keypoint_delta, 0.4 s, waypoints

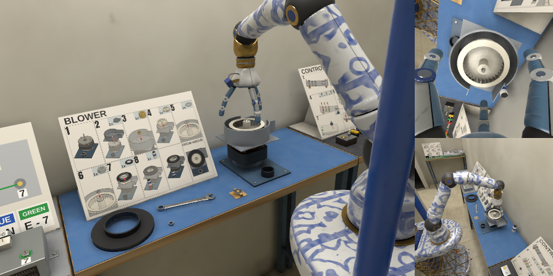R 106 338 989, -2 100 -4, -33 3 94, 142, tips 0 -83 146, 71 41 147, -70 41 147. Base. Camera 1351, -3 39 92, 100 7 0

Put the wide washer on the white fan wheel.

R511491466496502524509499480t500518500i487492499m512493499 B500500500
